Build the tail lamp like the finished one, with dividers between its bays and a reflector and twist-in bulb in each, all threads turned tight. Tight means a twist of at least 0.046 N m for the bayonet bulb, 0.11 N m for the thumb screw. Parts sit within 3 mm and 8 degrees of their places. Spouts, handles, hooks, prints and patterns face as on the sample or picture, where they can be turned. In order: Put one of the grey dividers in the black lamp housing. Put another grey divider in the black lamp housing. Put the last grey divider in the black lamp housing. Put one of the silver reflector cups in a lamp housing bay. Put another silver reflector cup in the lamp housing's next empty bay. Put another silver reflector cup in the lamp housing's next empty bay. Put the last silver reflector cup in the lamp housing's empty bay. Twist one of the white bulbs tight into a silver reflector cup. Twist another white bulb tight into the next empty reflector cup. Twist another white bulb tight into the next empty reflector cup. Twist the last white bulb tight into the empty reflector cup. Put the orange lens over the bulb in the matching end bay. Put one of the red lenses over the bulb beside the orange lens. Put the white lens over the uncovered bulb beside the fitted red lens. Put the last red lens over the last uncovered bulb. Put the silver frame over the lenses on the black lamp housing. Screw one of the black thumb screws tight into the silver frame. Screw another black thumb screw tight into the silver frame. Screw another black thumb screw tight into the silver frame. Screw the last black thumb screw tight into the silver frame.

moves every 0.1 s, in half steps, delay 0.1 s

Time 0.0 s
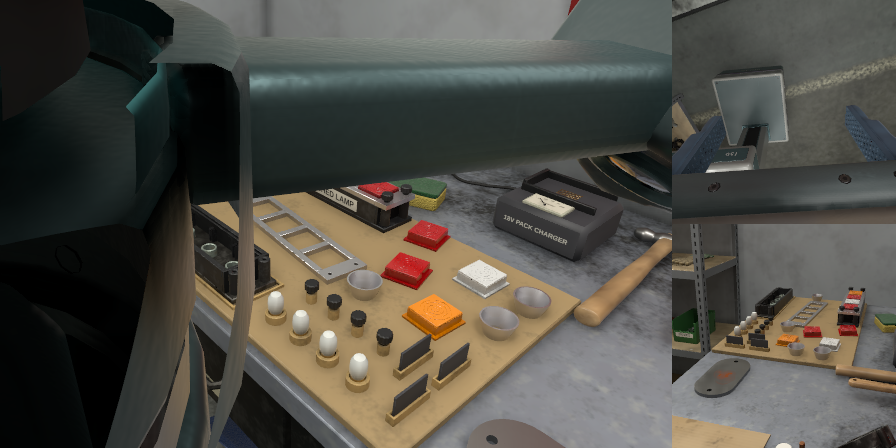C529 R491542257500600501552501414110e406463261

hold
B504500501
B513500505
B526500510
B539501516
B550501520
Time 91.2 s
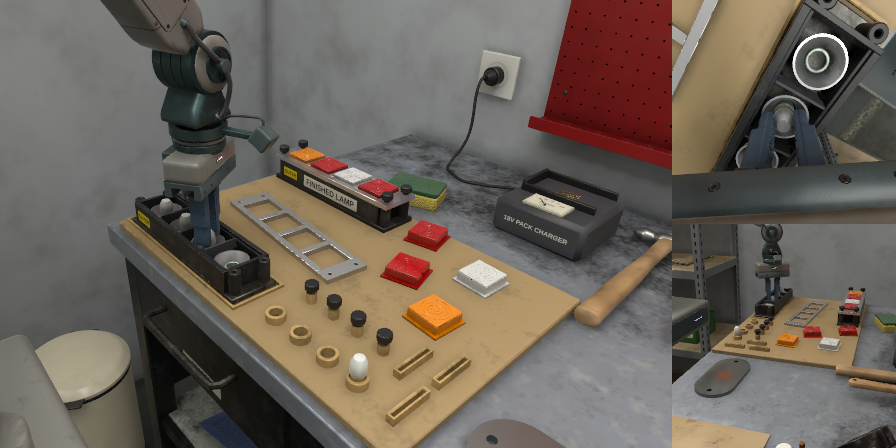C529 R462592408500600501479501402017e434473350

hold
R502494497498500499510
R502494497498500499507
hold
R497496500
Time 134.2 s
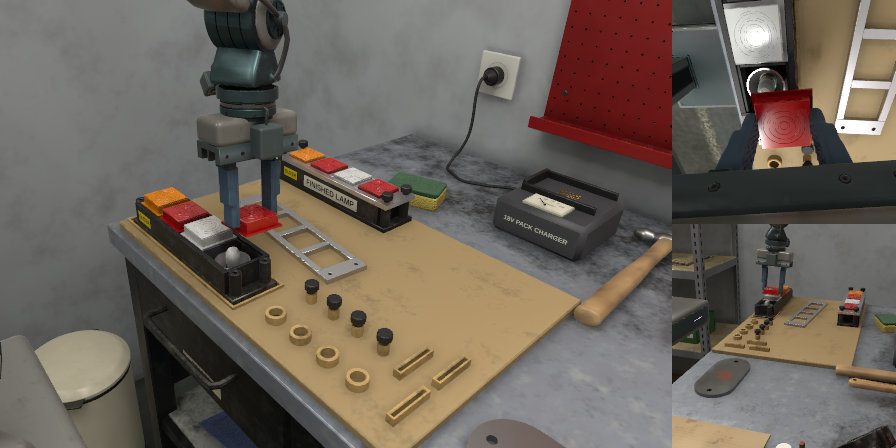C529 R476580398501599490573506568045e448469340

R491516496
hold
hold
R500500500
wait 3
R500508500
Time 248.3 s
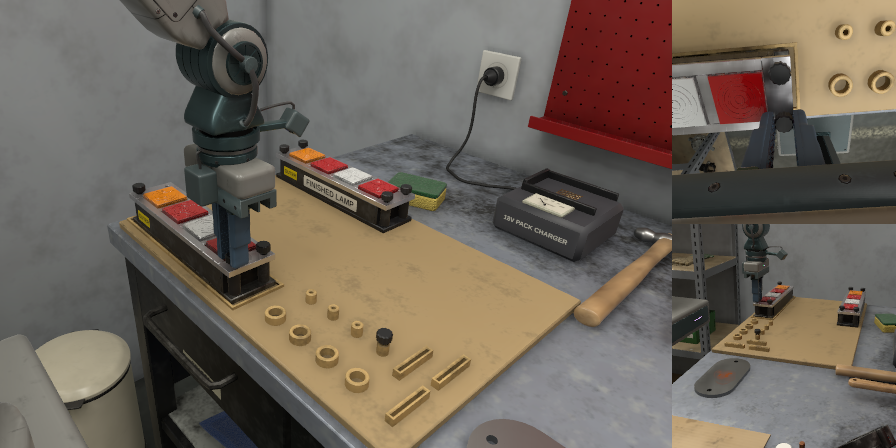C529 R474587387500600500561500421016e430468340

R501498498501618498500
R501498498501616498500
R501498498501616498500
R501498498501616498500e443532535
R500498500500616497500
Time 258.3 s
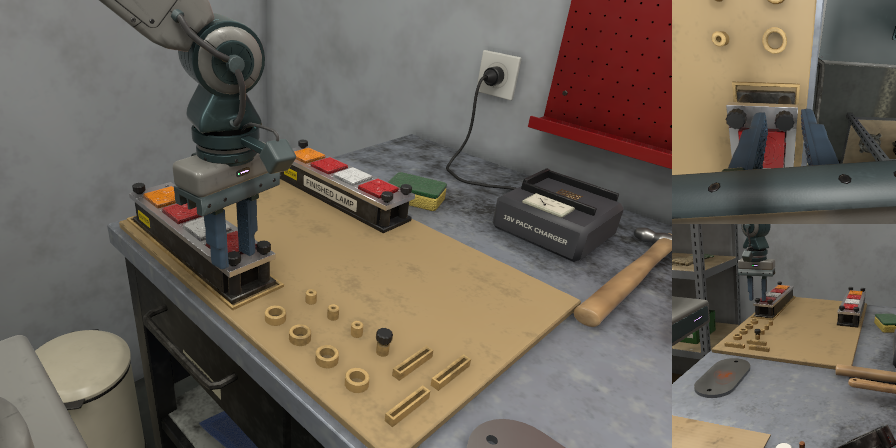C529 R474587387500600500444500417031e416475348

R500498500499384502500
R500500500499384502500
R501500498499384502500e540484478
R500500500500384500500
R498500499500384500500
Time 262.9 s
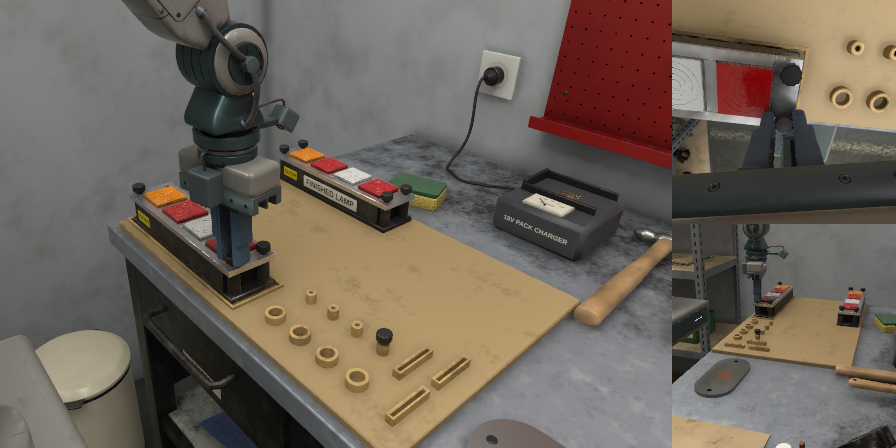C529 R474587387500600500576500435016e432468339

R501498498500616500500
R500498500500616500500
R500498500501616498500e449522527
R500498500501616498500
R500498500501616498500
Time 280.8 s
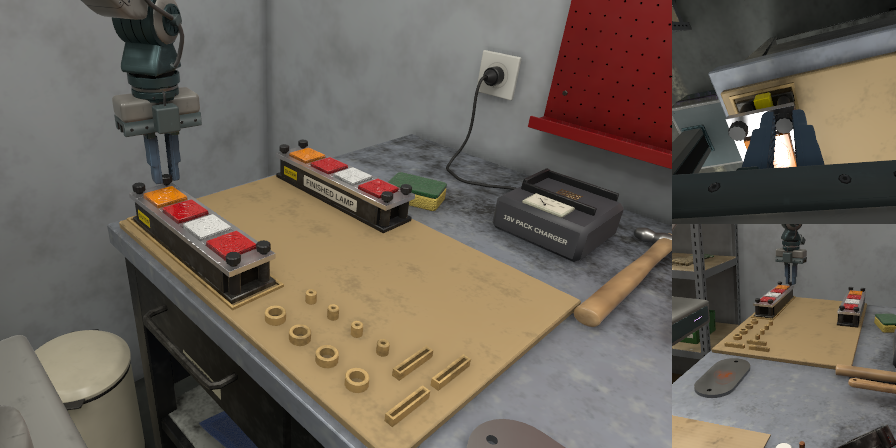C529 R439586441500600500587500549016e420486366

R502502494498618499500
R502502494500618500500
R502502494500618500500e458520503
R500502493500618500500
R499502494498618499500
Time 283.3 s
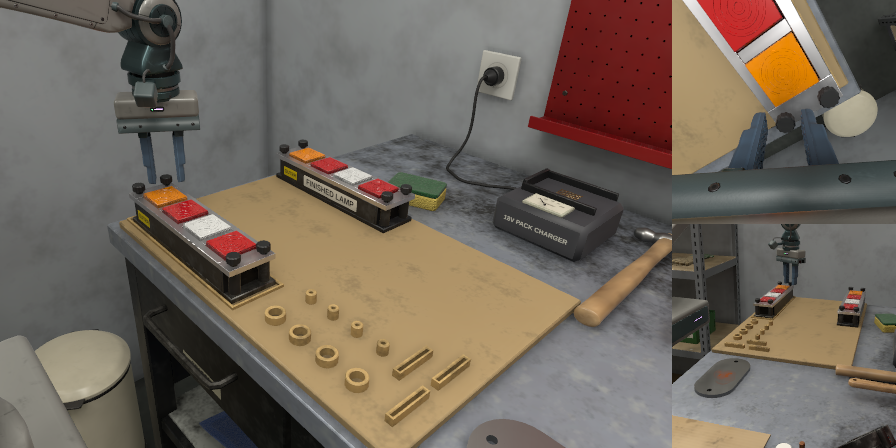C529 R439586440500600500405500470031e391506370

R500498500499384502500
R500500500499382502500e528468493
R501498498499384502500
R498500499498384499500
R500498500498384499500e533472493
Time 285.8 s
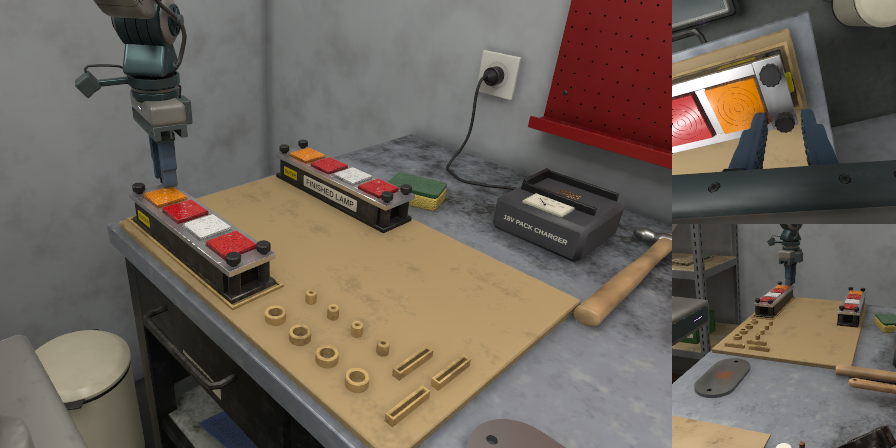C529 R440587440500600500438500578031e434483365

R500500500499408502500
R502500501499452502500
R500502500500486500500
hold
R501500498500502500480
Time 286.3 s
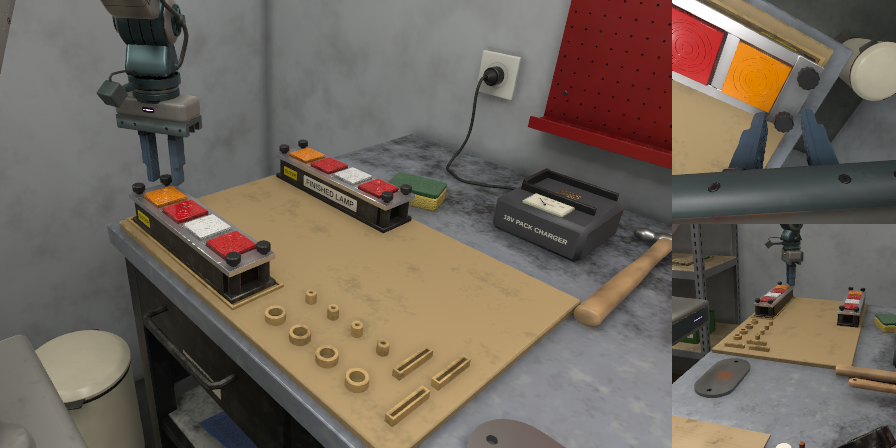C529 R439587440500600500404500526031e440483365

hold
hold
hold
R500500500500524500500
R500500500500568500500e474500501
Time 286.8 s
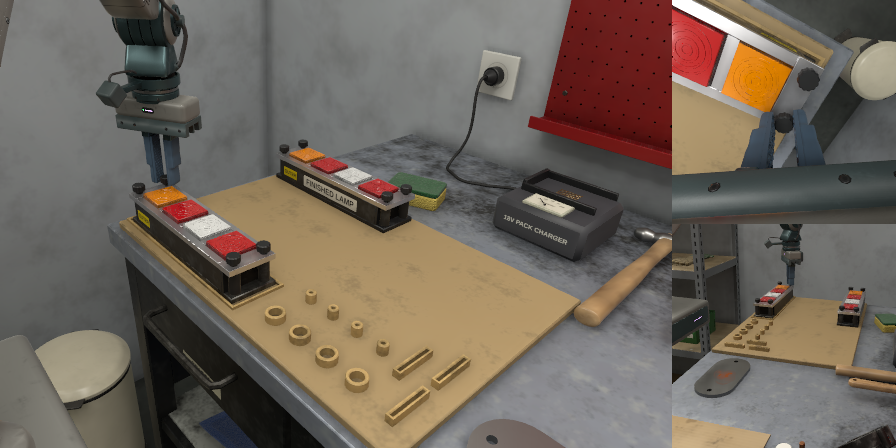C529 R439587440500600500404500527017e440483365

R500500500500602500490
R503500500501616498500
R503500500501616498500
R503500500501616498500e464504500
R503498500501616498500
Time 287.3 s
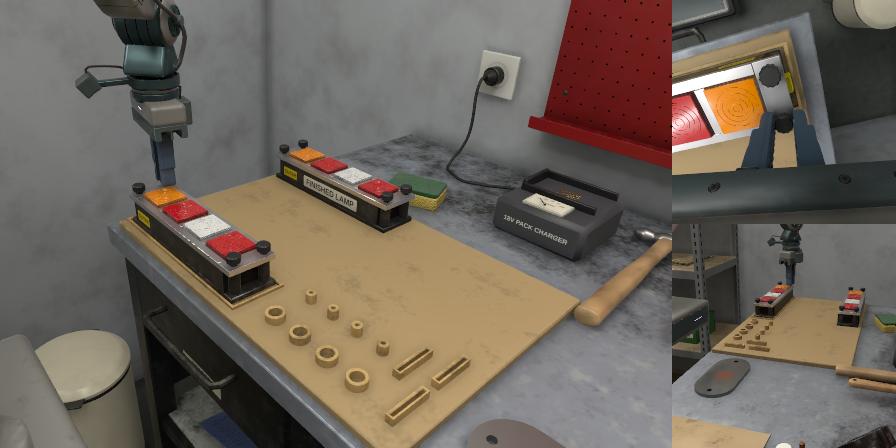C529 R439587440500600500454500589016e433483365

R503498500501618498500
R504498498501618498500e462508501
R504498498501616498500
R504498498501616498500
R504498498501616498500
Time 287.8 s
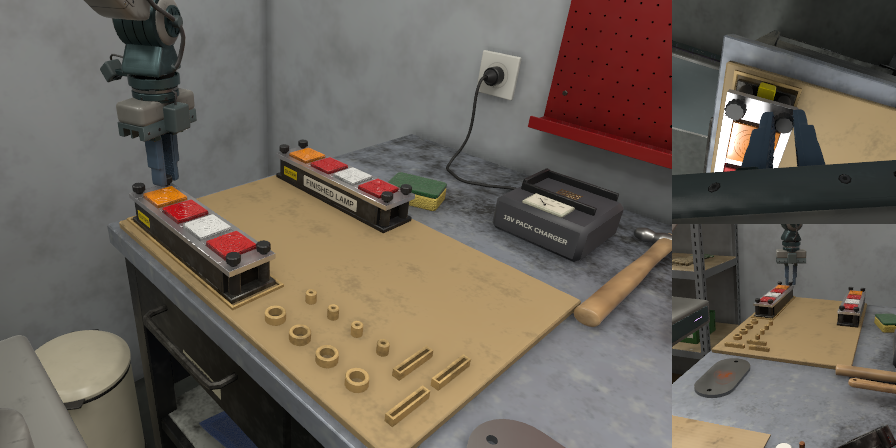C529 R439587440500600500552500585016e424485366

R502498497501616498500e460510502
R502498497501616498500
R502498497501618498500
R502498497501618498500e459518501
R502498497501616498500
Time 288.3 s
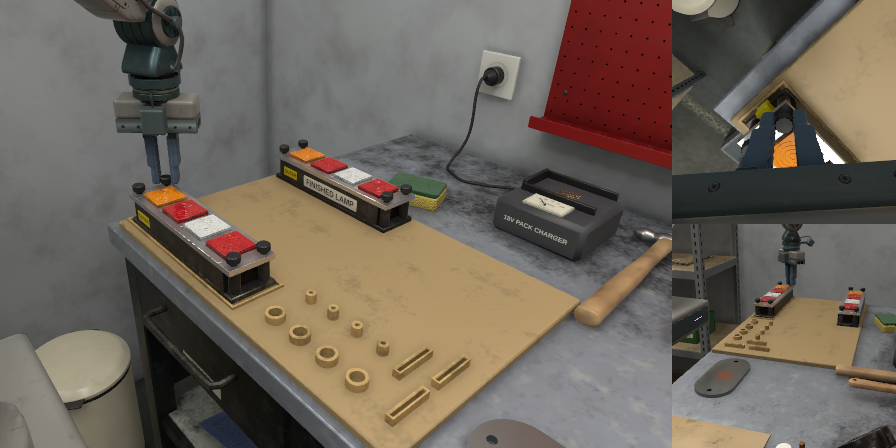C529 R439587441499600500600501499016e415488367

R502498497501616498500
R501498496501616498500
R501498496501616498500e456524504
R501498496501616498500
R502498497501618498500
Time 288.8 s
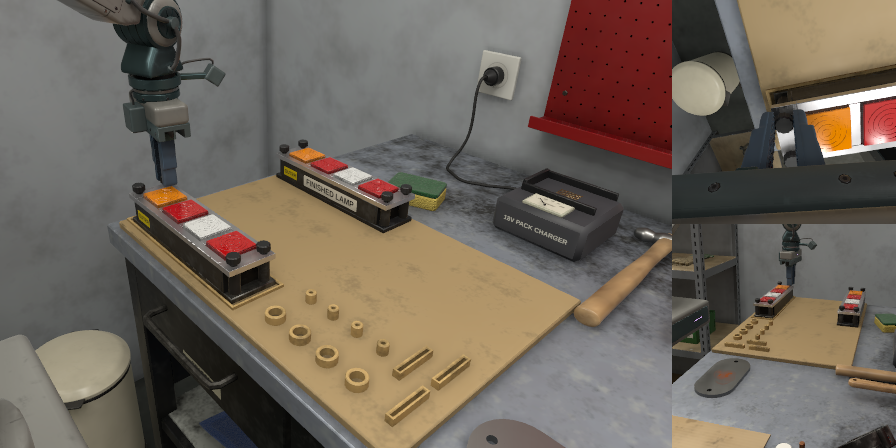C529 R439587441500600500551500414016e406493367

R502498497500618500500
R502498497500616500500e462532506
R501498498501616498500
R501498498501616498500
R501498498501616498500e469534504
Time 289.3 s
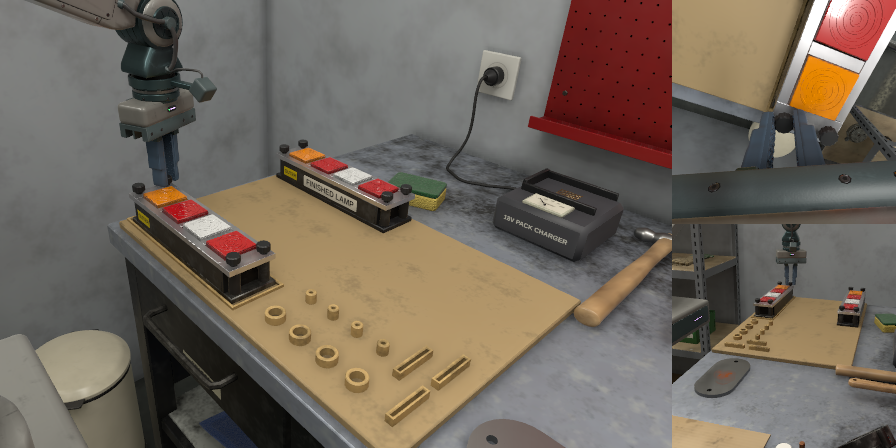C529 R439587440500600500453500412016e396500369

R501498498501616498500
R501496498501592498500
R501496498501550498500
hold
hold
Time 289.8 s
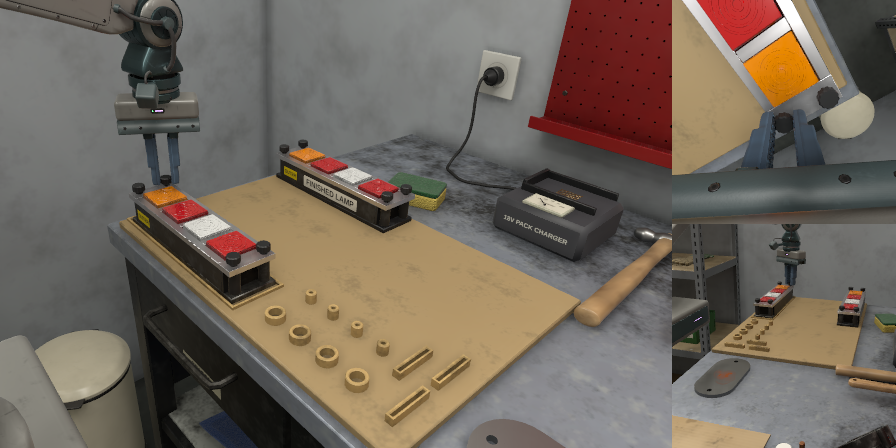C529 R439587440499600499403499475016e391507370

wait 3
R503494500
hold
hold
R501494498
hold
R502494497501500498514
hold
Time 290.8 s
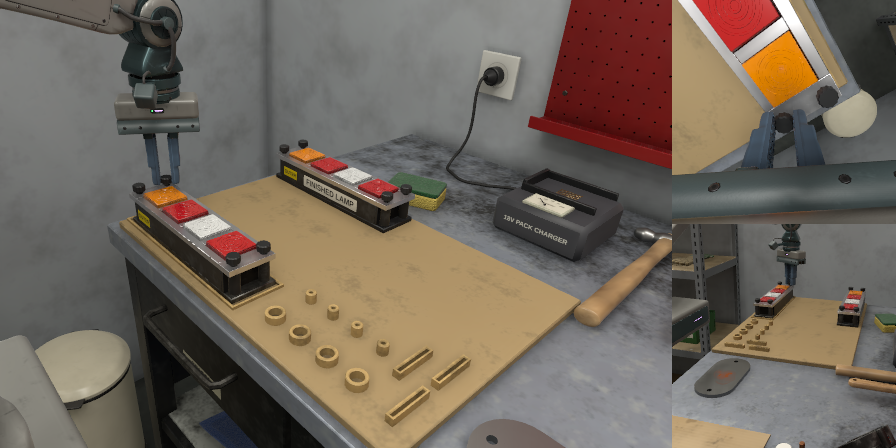C529 R439587440500600499403500475019e391507370

hold
R499502502
R499502502500492500500
R498500499500454500500e506492499
R500498497499412502500
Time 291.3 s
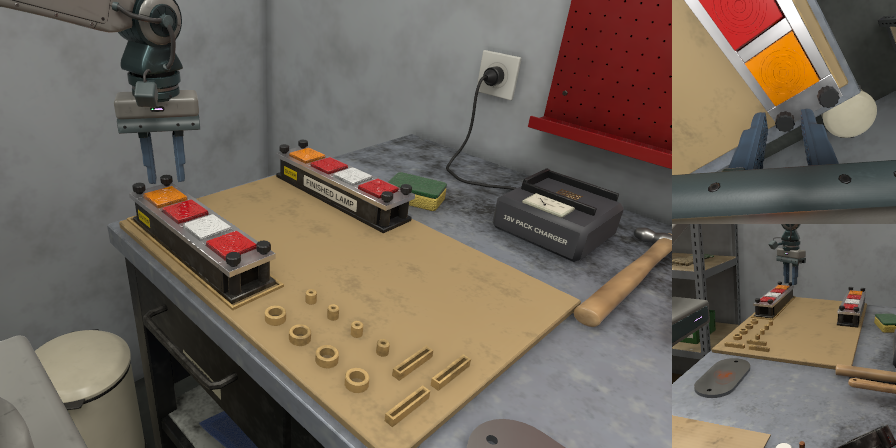C529 R439586440500600500404500471030e391507370

R501498498497388500500
R502498501498384499500e529468495
R499500502500384500500
R498500499499384502500e530470493
R501498498497384500500
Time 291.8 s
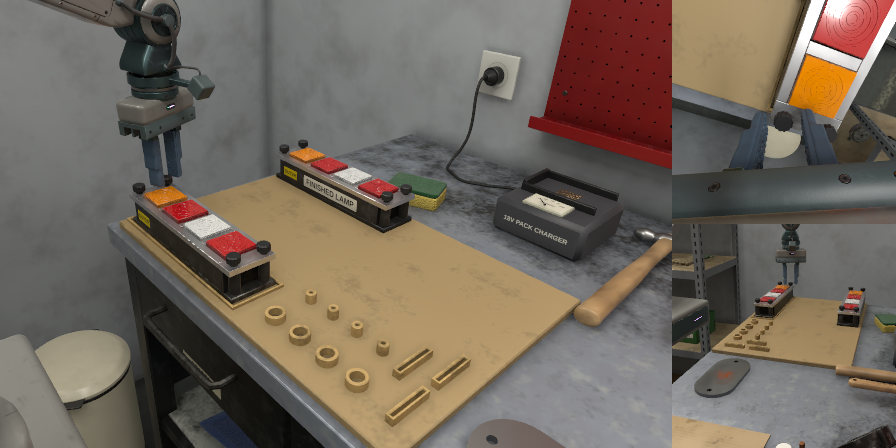C529 R439586440500600500470500404030e397499368

R503498500497384500500
R499498502499382502500e535474494
R500498500499384502500
R498500499500384500500
R500500500500384500500
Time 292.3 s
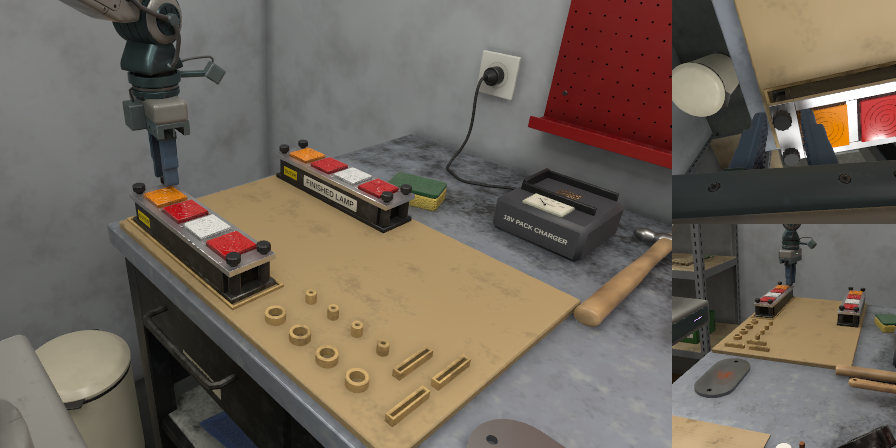C529 R439586440500600500566500425030e406492367

R500500500498384499500e535482497
R500500500497384500500
R500500500497382500500e532486497
R503498500499384502500
R500498500500384500500
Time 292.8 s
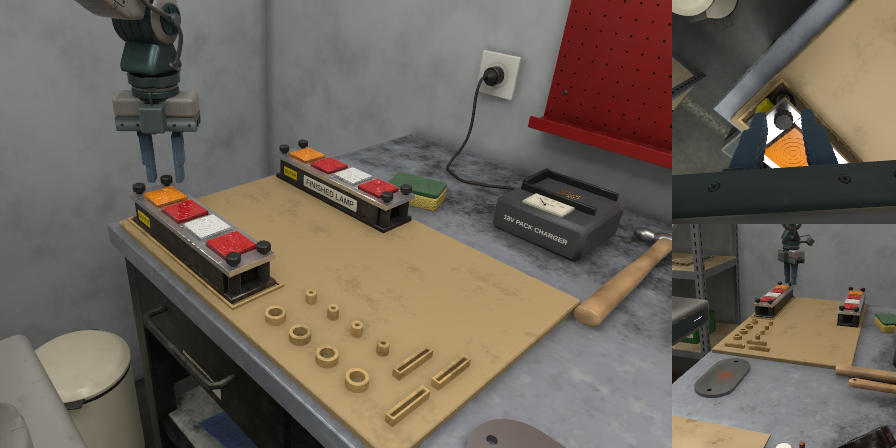C529 R439586440500600500596500529030e417487366

R500500500500384500500e532488497
R500500500498384499500
R500502500497384500500
R500500500499384502500
R500500500499384502500e532494497
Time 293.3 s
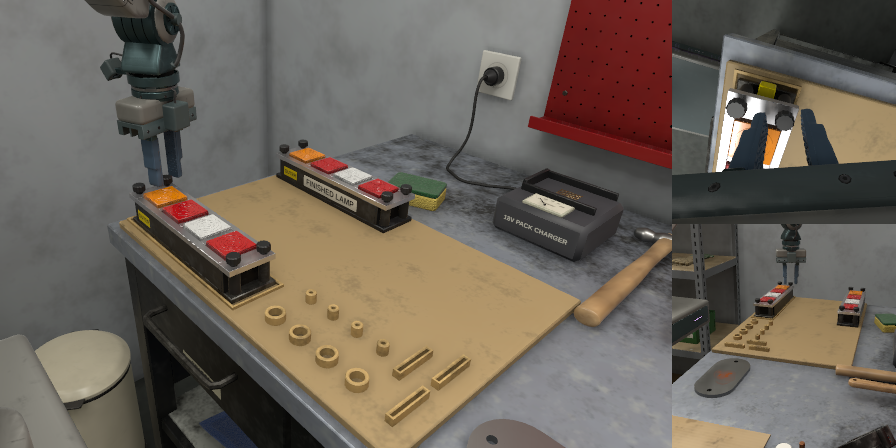C529 R439586440500600499535500594030e425484365

R498500499500384500500
R498500499500382500500
R501500498500384500500e531496499
R503500500500384500500
R497500500498384499500
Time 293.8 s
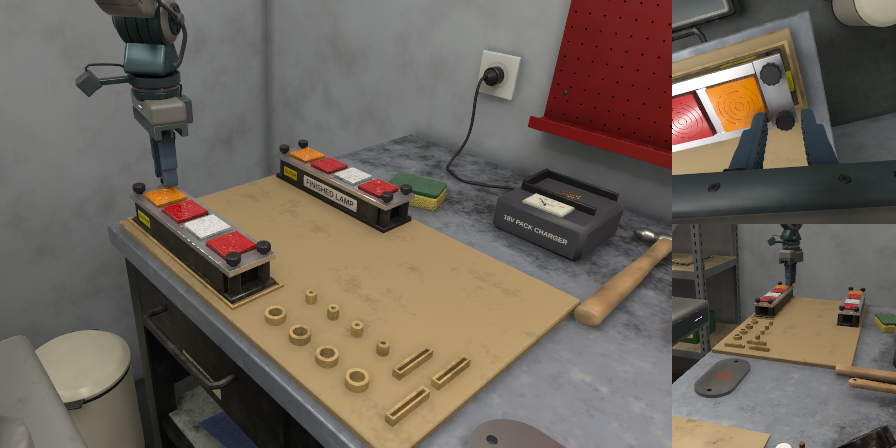C529 R440586440500600500438500578030e433483365

R500500500497390500500
R500500500499428502500
hold
hold
R501500498500500500480
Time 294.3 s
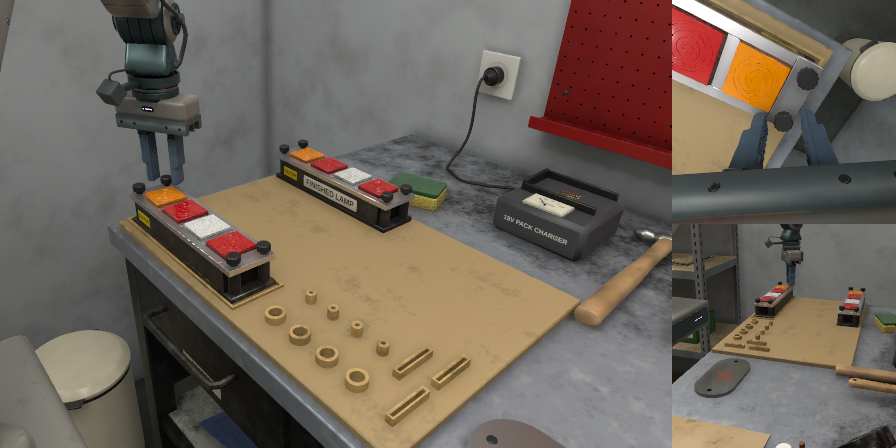C529 R439586440500600500404500527030e440483365

Re493498500
hold
hold
R500500500500508500500
R500500500500546500500
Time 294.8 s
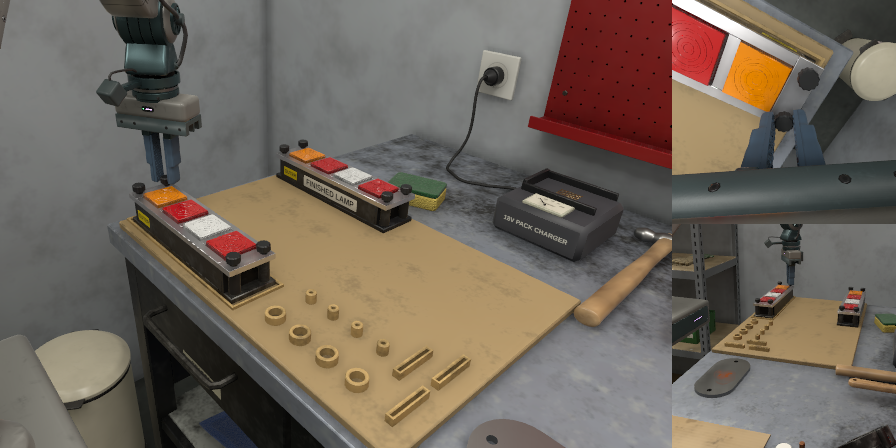C529 R439586440500600500404500527017e439483365

R503500500501590498500
R503500500501612498500
R503500500501616498500e464502500
R503500500500616500500
R503500500501618498500
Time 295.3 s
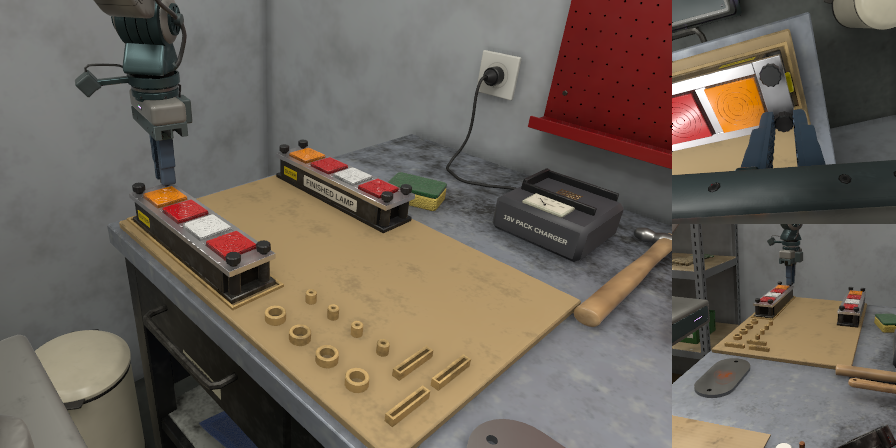C529 R439586440500600500454500589017e433483365

R504500498501618498500e463506499
R504500498501616498500
R504500498501616498500
R504500498501616498500
R504500498501616498500e460510502
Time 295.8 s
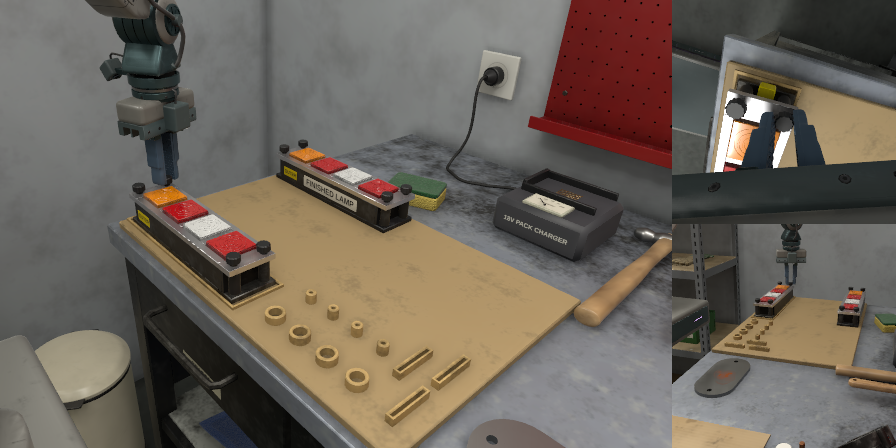C529 R439586440500600500552500585017e425485365

R504500498501616498500
R504498498501618498500
R502498497501618498500e460514502
R502498497501616498500
R502498497501616498500
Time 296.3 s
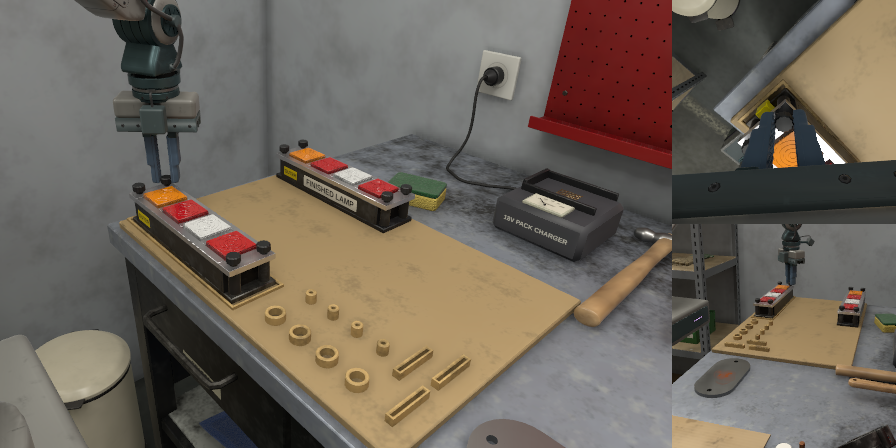C529 R439587441500600500600500499017e416487366

R502498497500616500500e461522505
R502498497500616500500
R502498497500616500500
R502498497501618498500
R502498497501618498500e458528506
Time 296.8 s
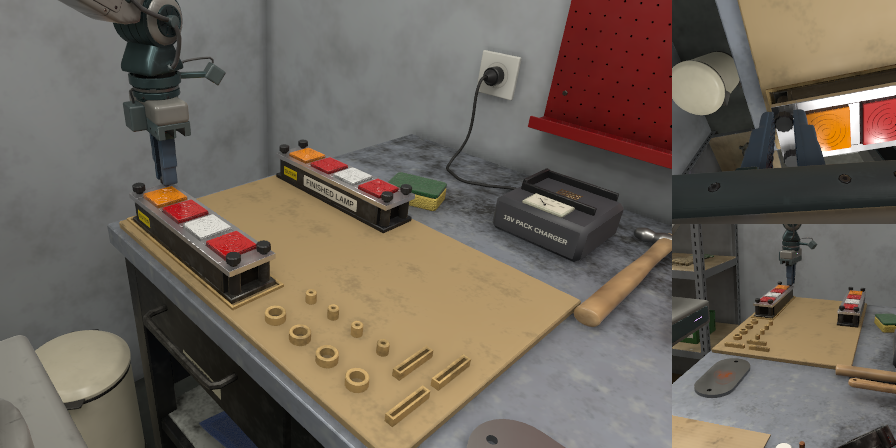C529 R439587441500600500552500414017e407492367

R502498497501616498500
R501498498501616498500
R501498498501616498500e465532506
R501498498501618498500
R501498498503618500500
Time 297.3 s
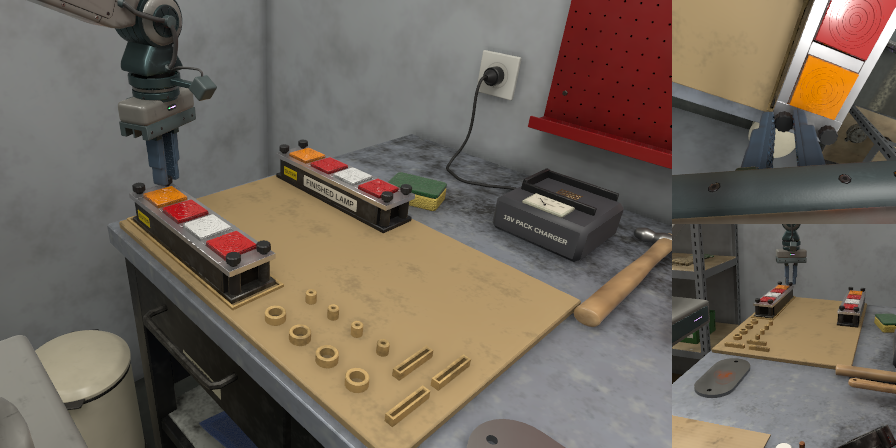C529 R439587440500600499453499412017e397500369

R501498498503616500500e468534506
R501498498501608498500
R501498498500570497500
R501498498501530498500
hold
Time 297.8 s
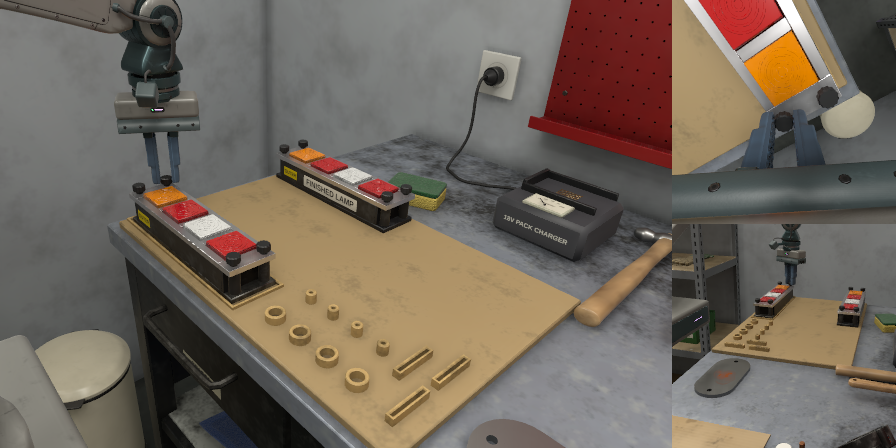C529 R439587440500600500403500474017e391507370

hold
R501498498498498499514
hold
R501500498500500500500
R500500500
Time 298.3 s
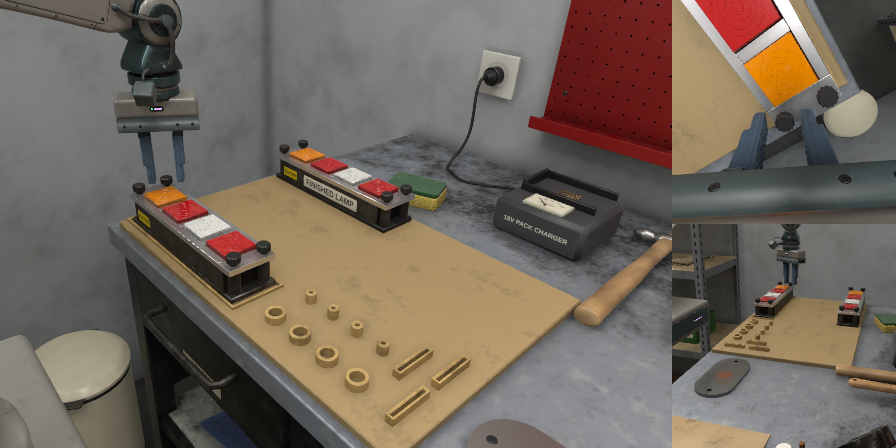C529 R439586440500600500403500475031e390507370

R500500500500492500500
R500500500500454500500
R500500500500412500500e519476495
R501498498497388500500
R500498500497384500500
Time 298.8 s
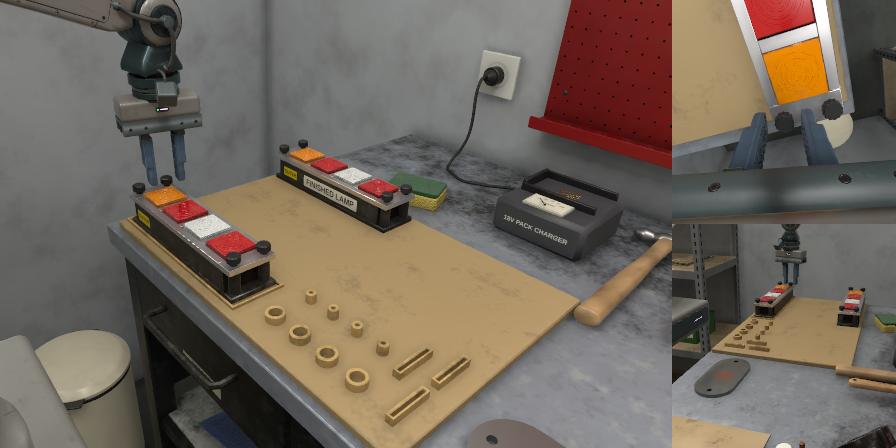C529 R439587440500600500427500431031e394503369

R500498500499384502500e530468493
R501498498500384500500
R500498500500384500500
R500498500497384500500e534472496
R500498500497384500500
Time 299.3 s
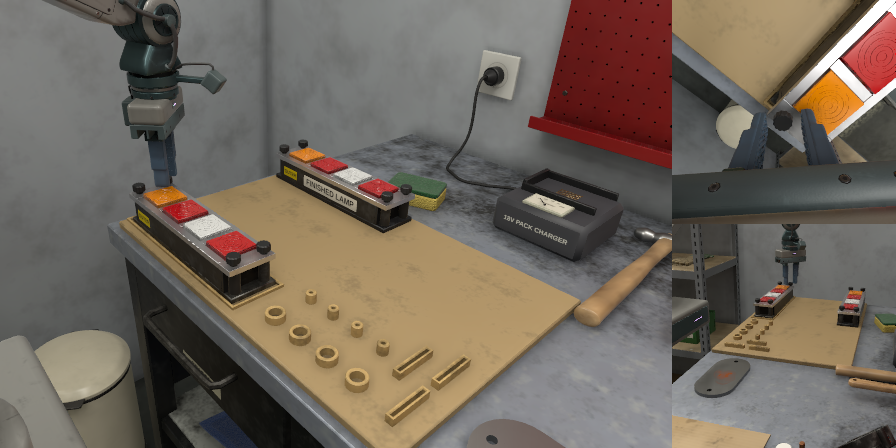C529 R439586440500600500511500401031e401496368

R500500500500382500500
R500500500499382502500e535478494
R501500498497384500500
R500500500498384499500
R500498500500384500500
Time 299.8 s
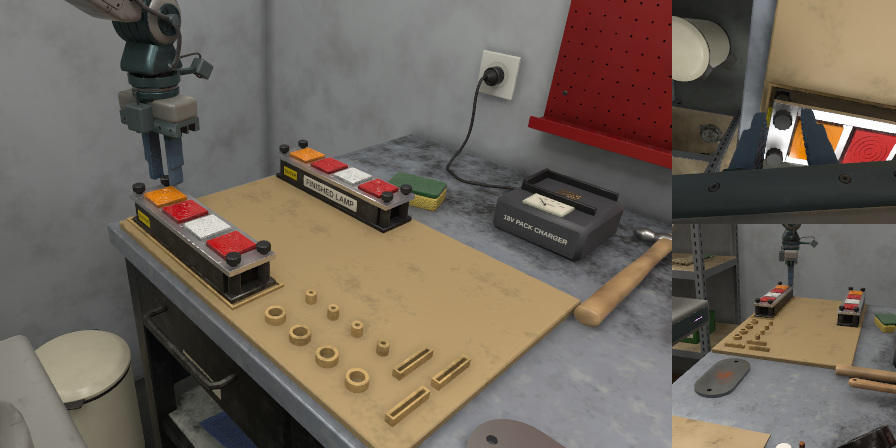C529 R439586440500600500591500458031e410490367

R501498498499384502500e535484497
R500500500497384500500
R499500502498384499500
R500500500500384500500
R501500498499384502500e532490497
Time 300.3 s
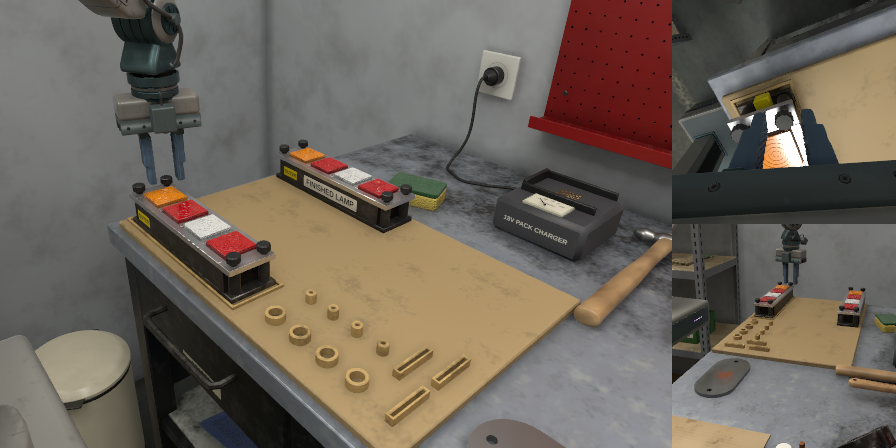C529 R439586440501600500583499556031e419486366

R500500500499384502500
R499500502498384499500
R500500500500384500500
R501500498499384502500e531494499
R501500498499384502500
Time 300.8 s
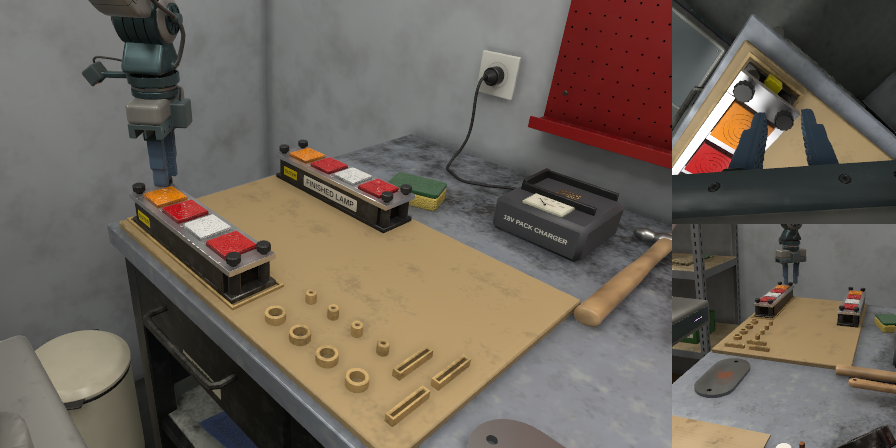C529 R439586440500600500495500600031e428484365

R500500500500382500500
R500500500500382500500
R500500500500384500500e528498499
R500500500500392500500
R498500499500430500500
